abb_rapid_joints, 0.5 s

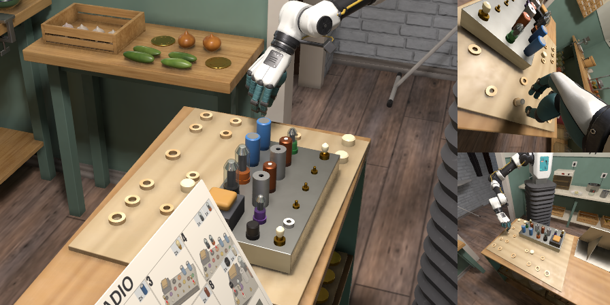R joints -19 61 103 65 -40 -31, 386 -464 83, 11 -17 -98, 83 56 -1, 25, tips 15 27 124, 24 67 125, 6 67 125, -10 40 66, -22 39 59. Torso joints 458. Base. Camera 1064 848 882, -34 -77 -53, -91 41 0
MoveAbsJ [-19.1,61.1,102.8,65.3,-39.8,-30.6], vmax, fine, tool0;
g_MoveTo 25.3;
Set_thumb [14.8,26.6,124.3];
Set_index [23.9,67.1,125.4];
Set_middle [5.9,66.8,125.3];
Set_ring [-10.0,40.0,66.0];
Set_little [-21.8,39.4,59.1];
Set_torso [458.2];
Set_base [0.0,0.0,0.0];

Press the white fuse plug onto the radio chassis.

MoveAbsJ [-6.5,57.5,90.3,85.2,-56.9,-50.8], vmax, fine, tool0;
g_MoveTo 19.7;
Set_thumb [14.9,27.7,123.9];
Set_index [23.9,65.5,124.9];
Set_middle [5.9,66.3,124.8];
Set_ring [-10.1,40.2,65.5];
Set_little [-21.6,39.4,59.1];
Set_base [0.0,0.1,0.0];
